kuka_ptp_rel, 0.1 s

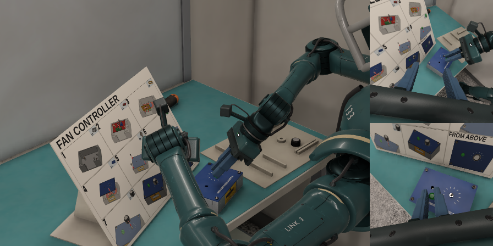R joints 84 25 -94 120 -133 67 65, 435 42 938, 50 39 -77, 62 -78 0, 13. L joints 87 82 -75 121 -61 50 -29, 436 215 1083, 40 -71 -58, -87 -49 0, 50. Torso joints 373. Base. Camera -204 1121 1783, 49 -72 -49, -83 -55 -2

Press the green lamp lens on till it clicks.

R: PTP_REL {A1 -0.05, A2 0.02, A3 -0.19, A4 -0.07, A5 -0.19, A6 -0.34, A7 -0.01}
R: GRIP(0.1)
L: PTP_REL {A1 -0.04, A2 0.00, A3 -0.02, A4 -0.03, A5 0.02, A6 -0.03, A7 -0.07}
